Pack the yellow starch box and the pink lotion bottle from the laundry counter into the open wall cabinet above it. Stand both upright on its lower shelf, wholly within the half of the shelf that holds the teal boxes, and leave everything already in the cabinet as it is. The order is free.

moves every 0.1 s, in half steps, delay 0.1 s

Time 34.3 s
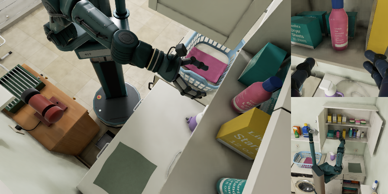C566 R541595306594523474473500404074t500455623i510544623m490543623e443581358

hold
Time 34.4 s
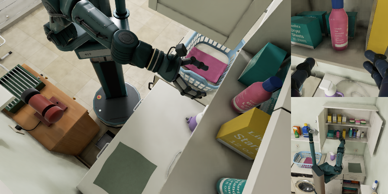C566 R542595306594523474473500404074t500455623i510544623m490543623e443581358

done
